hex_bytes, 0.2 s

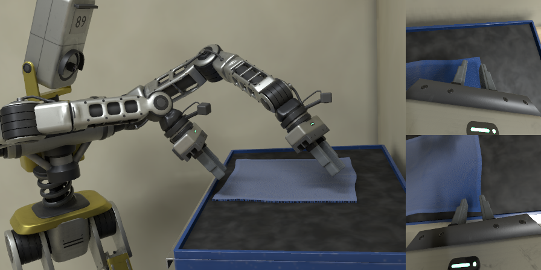R 7 334 1052, 62 79 -6, -14 3 -99, 28. L 264 334 1001, 53 77 -36, -56 -1 -83, 28. Camera 1364, -2 23 97, 100 10 0

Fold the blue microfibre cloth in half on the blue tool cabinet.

7DA80F8E0849884753BE77DE8438DD7D3841847BED
